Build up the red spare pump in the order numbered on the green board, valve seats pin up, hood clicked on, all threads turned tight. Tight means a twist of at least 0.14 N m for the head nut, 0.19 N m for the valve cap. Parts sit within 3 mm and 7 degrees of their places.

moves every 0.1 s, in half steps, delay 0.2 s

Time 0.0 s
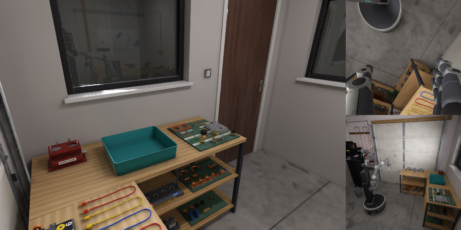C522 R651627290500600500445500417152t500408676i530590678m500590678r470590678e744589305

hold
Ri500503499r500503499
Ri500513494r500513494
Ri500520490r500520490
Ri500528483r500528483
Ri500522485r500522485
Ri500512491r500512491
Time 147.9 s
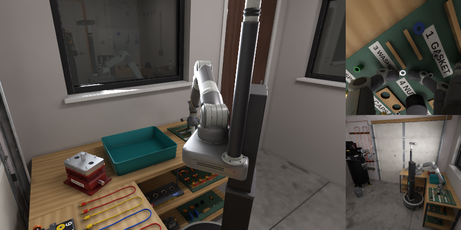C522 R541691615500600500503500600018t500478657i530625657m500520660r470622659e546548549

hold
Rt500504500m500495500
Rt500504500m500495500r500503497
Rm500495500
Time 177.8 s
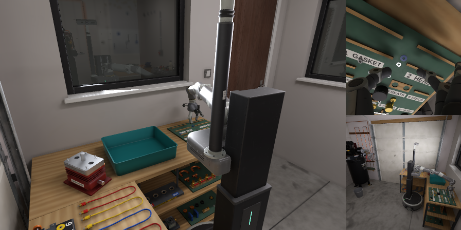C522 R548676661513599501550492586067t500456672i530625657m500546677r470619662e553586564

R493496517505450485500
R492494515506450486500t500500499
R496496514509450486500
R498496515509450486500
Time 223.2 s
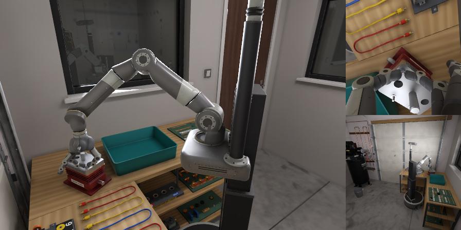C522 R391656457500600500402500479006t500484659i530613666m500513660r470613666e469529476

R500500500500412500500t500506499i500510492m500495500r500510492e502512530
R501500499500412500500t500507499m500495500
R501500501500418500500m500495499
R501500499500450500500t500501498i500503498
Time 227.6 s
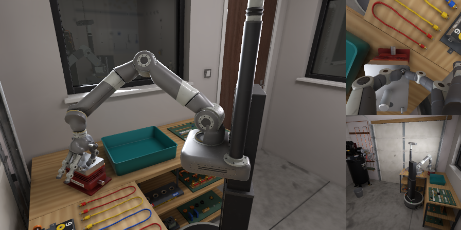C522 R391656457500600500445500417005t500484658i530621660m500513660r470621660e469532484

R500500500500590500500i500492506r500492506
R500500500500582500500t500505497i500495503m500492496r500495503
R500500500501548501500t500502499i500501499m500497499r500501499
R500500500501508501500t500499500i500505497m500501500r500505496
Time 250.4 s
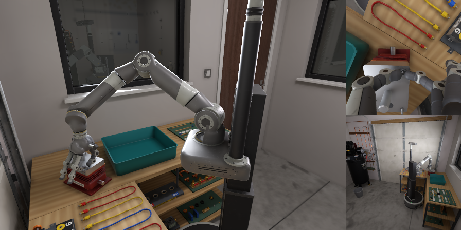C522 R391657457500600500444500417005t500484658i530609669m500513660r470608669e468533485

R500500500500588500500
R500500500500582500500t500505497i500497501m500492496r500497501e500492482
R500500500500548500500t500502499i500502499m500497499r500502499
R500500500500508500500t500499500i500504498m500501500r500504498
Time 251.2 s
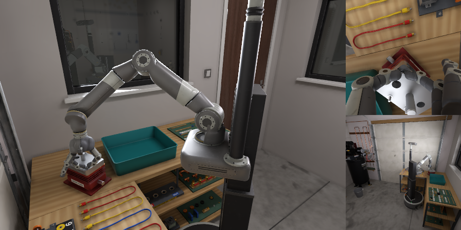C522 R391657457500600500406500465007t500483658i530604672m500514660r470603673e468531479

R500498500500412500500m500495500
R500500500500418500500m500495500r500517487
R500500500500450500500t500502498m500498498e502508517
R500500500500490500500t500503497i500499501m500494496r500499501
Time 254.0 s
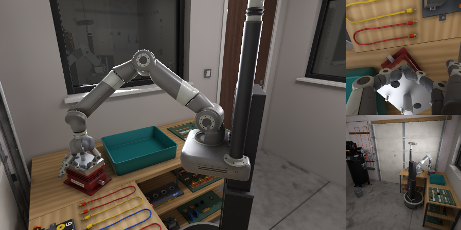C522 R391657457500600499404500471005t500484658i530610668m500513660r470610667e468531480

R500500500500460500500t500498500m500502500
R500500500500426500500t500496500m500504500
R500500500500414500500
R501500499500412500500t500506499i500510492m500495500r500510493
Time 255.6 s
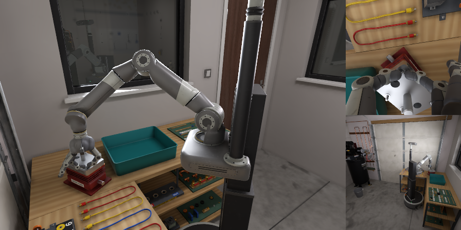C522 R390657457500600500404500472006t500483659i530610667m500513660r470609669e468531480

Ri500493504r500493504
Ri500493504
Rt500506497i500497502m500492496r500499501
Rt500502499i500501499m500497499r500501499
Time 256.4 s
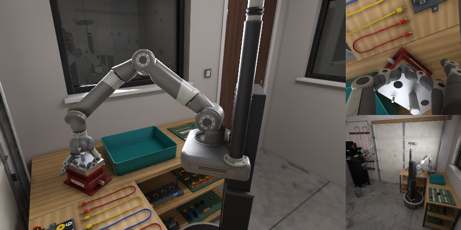C522 R390657457500600500402500479007t500483659i530602672m500513661r470601674e468530478

R500500500500412500500t500506499i500522485m500495499r500523483
R501500501500412500500t500507499m500494499
R501500499500418500500
R501500499500450500500t500501499m500498499r500505496
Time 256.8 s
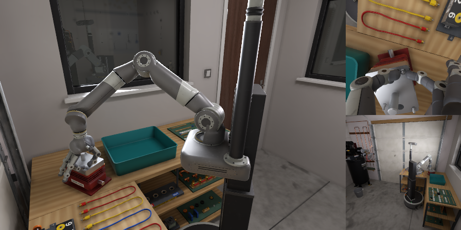C522 R391657457500600500436500423008t500483658i530617664m500514660r470615664e468533484

R499500499500490500500t500503497i500499500m500494496r500499501
R499500499500538500500t500505496i500495504m500491494r500493506
R499500501500574500500t500506496i500493506m500489494
R500500500500588500500t500507496i500492506m500490494r500492506
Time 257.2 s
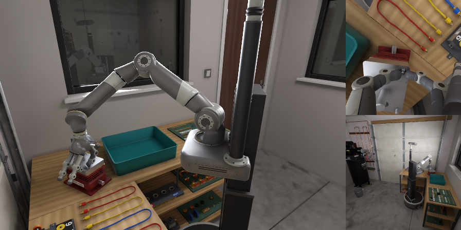C522 R391657457500600500458500409007t500483659i530623658m500514661r470624658e468534486

R500500500500590500500i500492506r500492506
R500500503500590500500i500492506r500492506e501492483
R500498503500584500500i500492505r500492505
R500498503500552500500i500492505r500492505
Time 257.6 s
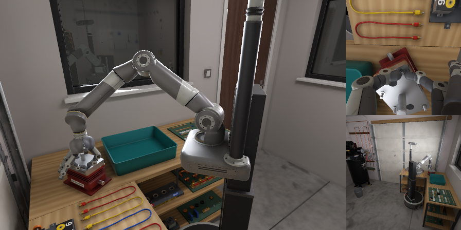C522 R391657457500600500410500456005t500484658i530614666m500513660r470614666e468532481

R500500500i500492505m500490495r500492505
Ri500492505r500492505
Ri500492504r500492504
Rt500505497i500496502m500492496r500497502
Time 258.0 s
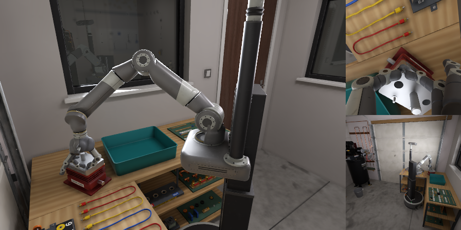C522 R390657457500600500401500486006t500484659i530605672m500513660r470604672e468531478

Rt500502499i500502499m500497499r500502499
R500500500500492500500t500499500i500506497m500501500r500505497
R500500500500460500500t500498500m500502500
R501500499500426500500t500496500m500504500
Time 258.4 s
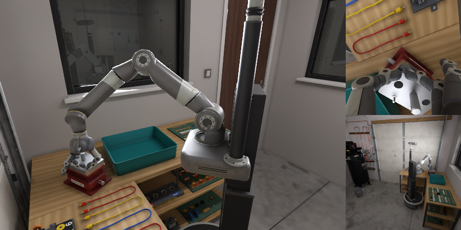C522 R390657457500600500401500485006t500483659i530601674m500513660r470601674e468531478

R501500499500414500500t500497500i500508495r500508495
R500500500500412500500t500506499i500521485m500495500r500521485
R500500500500412500500t500507499m500495500
R500500500500420500500m500495500
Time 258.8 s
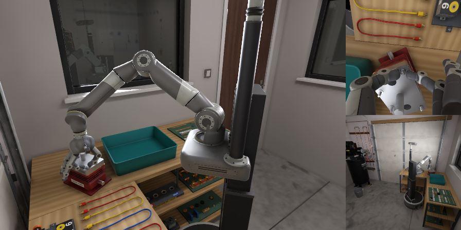C522 R391657457500600500424500435012t500481659i530608670m500516660r470608670e468532482

R501500499500450500500t500504497i500503497m500493496r500504497e499510517
Rt500512491i500498502m500479486r500496504
Rt500520485i500493506m500468475r500493506
Rt500523483i500493506m500465471r500493506
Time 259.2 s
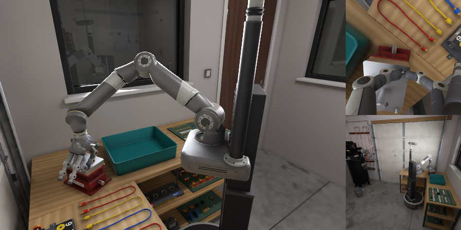C522 R391657457500600500463500407006t500484659i530623658m500514661r470624657e469534486

Rt500524483i500492506m500464471r500492506
Ri500492506r500492506
Ri500492506m500463470r500492506
Rt500524482i500492505r500492505
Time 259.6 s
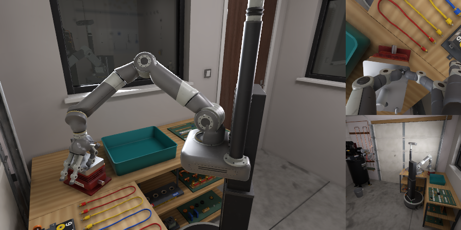C522 R391657457500600500463500407006t500484659i530615665m500514661r470615665e468534486

R500500500500506500500
R500500500500538500500
R500500500500574500500i500494503r500495503
R500500500500588500500i500493504r500494503
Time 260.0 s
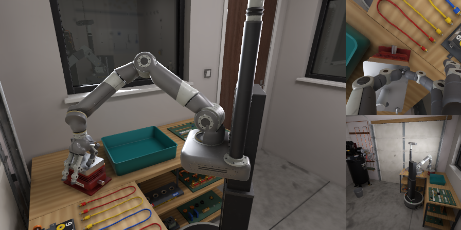C522 R391657457500600500457500409006t500484659i530606671m500514661r470606671e468534486

R499500501500590500500i500493504
R499500501500590500500i500494503
R499500501501584501500r500496502
R499500501501554501500
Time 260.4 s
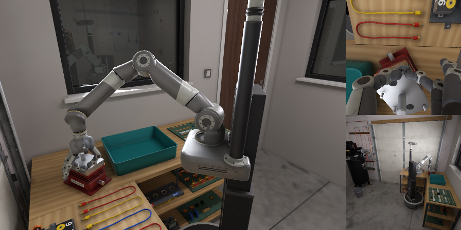C522 R391657457501600500411500455006t500484659i530599675m500514661r470600674e468532481

Ri500498501r500496501
hold
hold
Rt500513492m500479487
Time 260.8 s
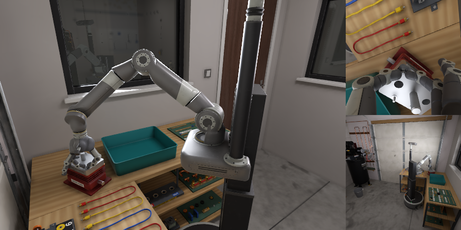C522 R391657458500600500401500486006t500484660i530596676m500514661r470595676e468530478

Rt500499500i500501500m500499500r500501500
Rt500498500m500501500
Rt500497500m500503500
Rt500496500m500505500
Rt500496500i500502499m500505500r500502499
Rt500498499i500513492m500502499r500514493
Rt500500499i500515491r500517491
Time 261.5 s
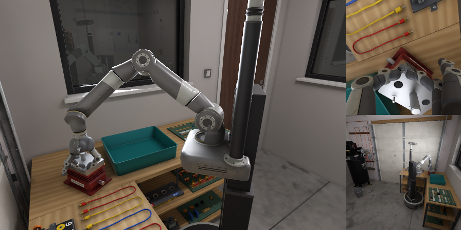C522 R390657457500600500401500486011t500481660i530597676m500516661r470596676e468530478

R501500499500478500500t500501499i500516490m500499499r500516490e500504516
R501500499500436500500t500501499i500516489r500513490
R501500501499410499500i500513490r500511491
R500500500499402499500r500509492
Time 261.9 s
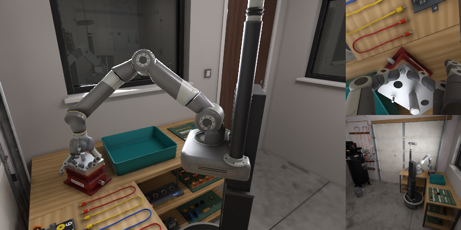C522 R390657457500600500402500479015t500480659i530611668m500518660r470612668e468531479

R500500500500402500500i500504496r500506495
R501500499500402500500i500502498
R501500499500402500500t500505500m500495500
R500500500500402500500
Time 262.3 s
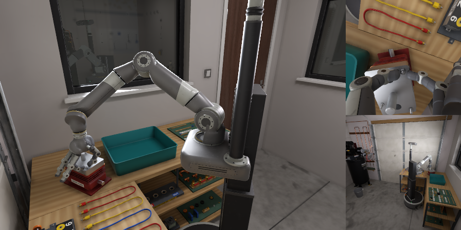C522 R391657457500600500442500419014t500480658i530623658m500517660r470623658e468533485

R500500500500424500500t500505500i500501499m500495500
R501500501500466500500t500499500m500495500
Rt500503497i500499500m500493496r500499501
Rt500512492i500494505m500480487r500494505
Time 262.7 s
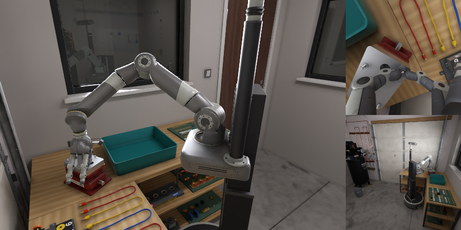C522 R391657457500600500508500400006t500484658i530624657m500513661r470625657e468535489

Rt500520486i500493506m500470476r500493506
Rt500522484i500492506m500466472r500492506
Rt500524484i500492506m500464471r500492506
Ri500492506r500492506
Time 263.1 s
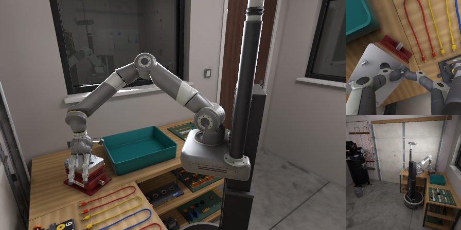C522 R391657457500600500511500401005t500484658i530620661m500512661r470620660e468535489

R500500500i500492505m500464470r500492505
R500500500500522500500t500523483i500492505r500492505e500502503
R500502500500564500500i500492505r500492505
R500502500500592500500i500492505r500492505
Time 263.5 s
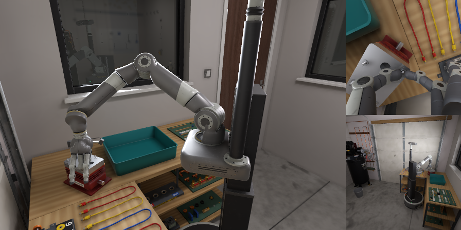C522 R391657457500600500511500401005t500485659i530610668m500513661r470611667e468535489

R500500500500600500500i500492504r500492505
R499502501499578501500i500492504m500463469r500492504
R499502501499538501500
hold
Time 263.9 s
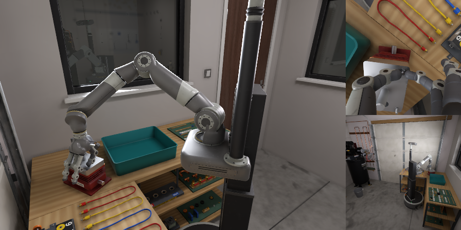C522 R391657457500600500453500412006t500484659i530601673m500513662r470601673e468533485

R500502500t500524481i500498501r500498501
hold
Rt500513492m500478487
Rt500500501i500501500m500499500r500501500
Rt500498500m500501500
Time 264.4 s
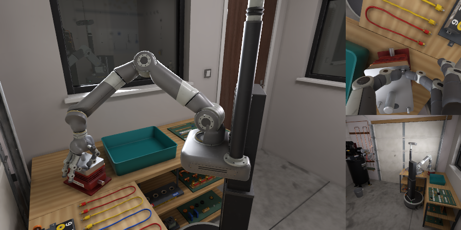C522 R391656457500600500439500421006t500484660i530595676m500513662r470595676e469533484

Rt500497500m500503500
Rt500496500m500505500
Rt500495499i500508496m500506499r500508496
Rt500497499i500516491m500504499r500515491
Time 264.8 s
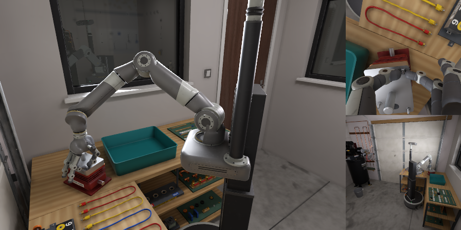C522 R391657457500600500439500421009t500482660i530596676m500515662r470597676e469533484

Rt500499499i500521487m500501499r500520487
Rt500501499i500518487r500519487
Rr500514490
R507486507500502500500i500505496r500508494
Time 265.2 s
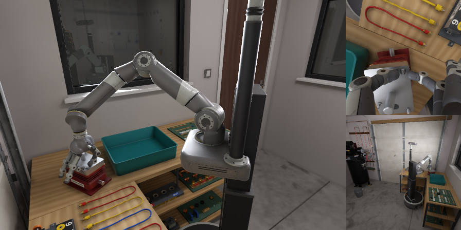C522 R391657457500600500439500421017t500479659i530614666m500519661r470613666e468533484

R520464522500504500500i500508493r500503497
R537454542500508500500t500499500m500501500
R556458563500512500500i500505496r500502498
R565466573499514499500
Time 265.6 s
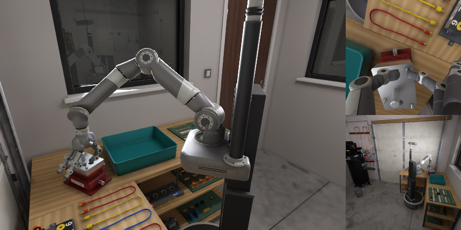C522 R393652461499600500437499422016t500480658i530622660m500519661r470623658e471530485

R568468576500514497500m500500499e565458531
R569472578501514499500
R570478579500514500500
R569486578499514499500
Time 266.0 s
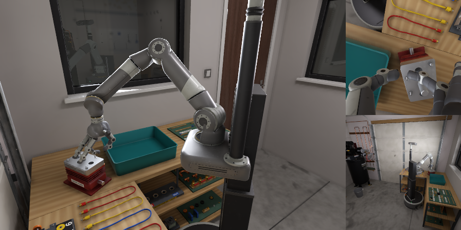C522 R410643479499600500428500430017t500479658i530625657m500519660r470625657e489516493

R569498581500514497500
R569508581500514497500
R570512579500514497500
R570514579501514499500
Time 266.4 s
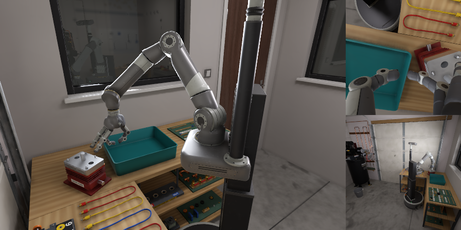C522 R423642495499600500422499437017t500479658i530625657m500519660r470625657e499511496

R570514579500514500500
R570512579500514500500
R569512581501514499500
R570512579501516499500e540500524
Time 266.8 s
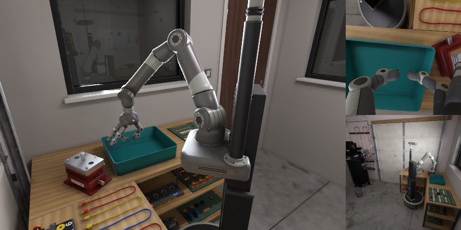C522 R439645513499600499416499446017t500479658i530625657m500519660r470625657e509509499

R569512578500516500500e540502526
R572514581500514500500
R570514579501514499500
R570514579501514499500
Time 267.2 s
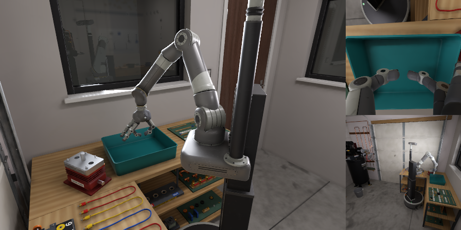C522 R455648531499600500410499457017t500479658i530625657m500519660r470625657e518508504

R569512581500514500500
R570512579500514500500
R570512579501514499500
R570512579501516499500
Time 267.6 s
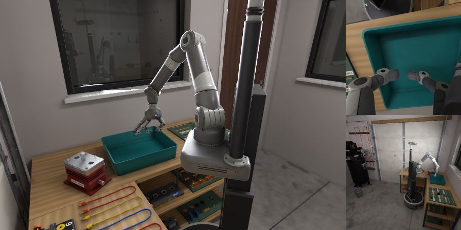C522 R470651549499600499406499467017t500479658i530625657m500519660r470625657e525510510

R569512578500516500500
R569514578500514500500
R569514581501514499500
R569512581501514499500e535528533
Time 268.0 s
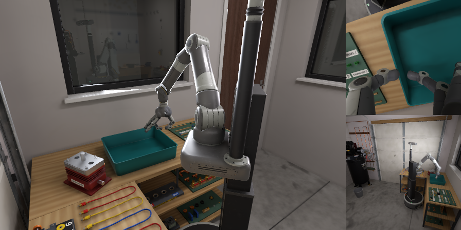C522 R486654567499600499402499478017t500479658i530625657m500519660r470625657e532513516

R570512579500514500500
R572512578500514500500
R570514579501514499500
R568518579503514500500
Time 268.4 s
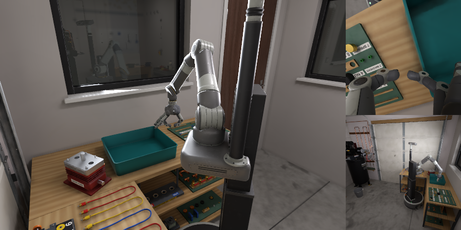C522 R502657585500600499401500489017t500479658i530625657m500519660r470625657e540519524

R568522576503514500500
R569528578501514499500
R566534575501514499500
R565540573501514499500
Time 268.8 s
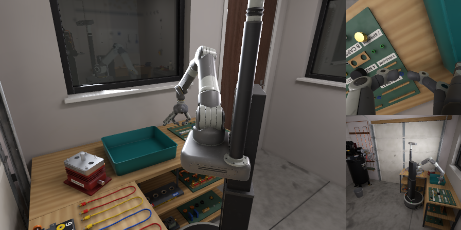C522 R517661603500600499400500500017t500479658i530625657m500519660r470625657e546528532

R565540573501512501500
R562538570501512501500
R557536564501512499500
R545530554501510499500
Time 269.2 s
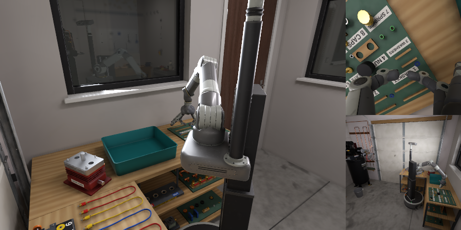C522 R532670620499600499401499510017t500479658i530625657m500519660r470625657e551541541

R533522540503508500500
R521512524
R508504509
R500500500501500499500
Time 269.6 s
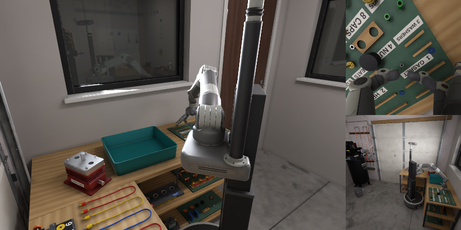C522 R541676631499600499402500517017t500479658i530625657m500519660r470625657e553555547

hold
hold
R500504500500516500500
R500506500500530503500
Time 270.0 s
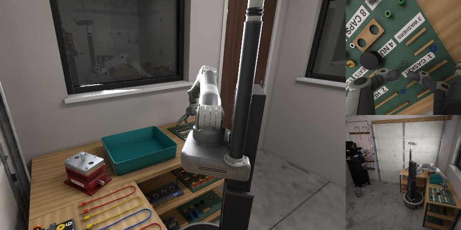C522 R542676631500600500402500517017t500479658i530625657m500519660r470625657e553556547

R500508500500534503500
R501510501501534501500e506504500
R500520500503532503500e505508503
R501532499503528503500e501512504
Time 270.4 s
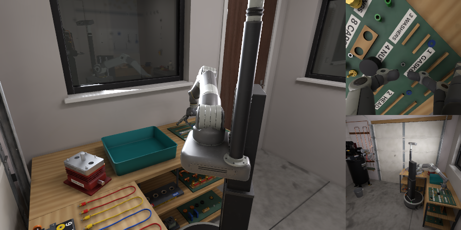C522 R542678631499600500408499538017t500479658i530625657m500519660r470625657e553556548

R500542500501516501500
R499546499
R499538499
R500522500
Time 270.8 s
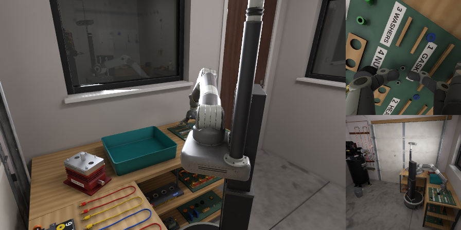C522 R542686631497600501415497553017t500479658i530625657m500519660r470625657e553560549

R500508500
R500502500
hold
Rt500504499m500496500
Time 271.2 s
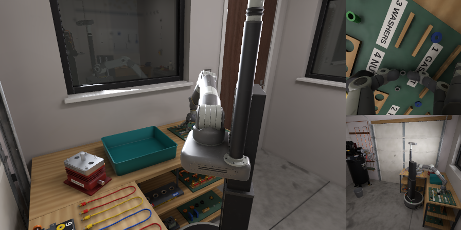C522 R542690631497600502415497553017t500479658i530625657m500519660r470625657e553564550

Rt500505499m500495500
Rt500505500
Rt500504500m500495500
Rt500503500m500495500
Rt500503500m500495500
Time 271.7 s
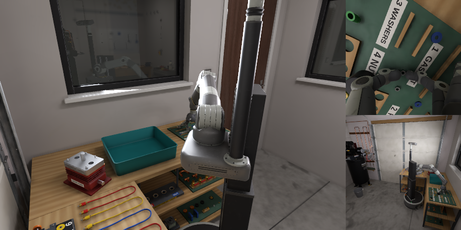C522 R542690631497600502415497553008t500483658i530625657m500515660r470625657e553564550

Rt500500499i500499501m500498499r500499501
Rt500502498i500495505m500496497r500493506
Ri500493506
Rt500504498i500492507m500495497r500492506
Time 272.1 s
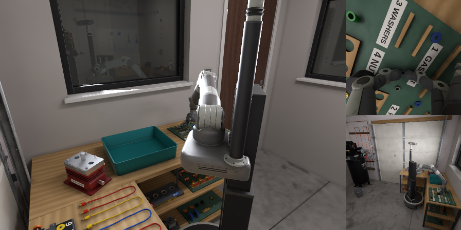C522 R542690631497600502415497553006t500484658i530624657m500513660r470624657e553564550

Ri500493506m500495498r500492506
Ri500494504r500492506
Ri500494504r500492505
Ri500495504r500492505
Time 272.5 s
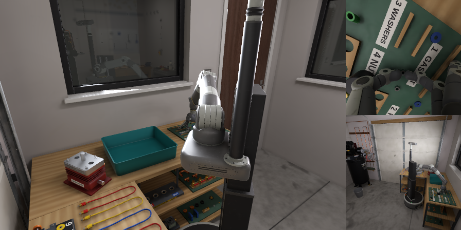C522 R541690631497600502415496553005t500484658i530617664m500513660r470614665e553564550

R503498497r500493504
R504492499r500492504
R504484499
R499476496
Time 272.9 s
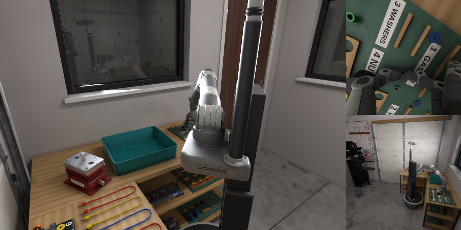C522 R541689631496600502415496553005t500484658i530614666m500513660r470606671e553563550

R484460488499504499500
R469448474499508499500
R449448457499512499500
R433456442500516500500
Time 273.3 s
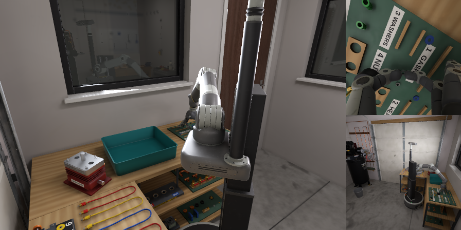C522 R538681628497600502417497556005t500484658i530612668m500513660r470600673e551554547

R423458437500518500500
R423458437499518499500
R426458437497518500500
R426458437497518500500
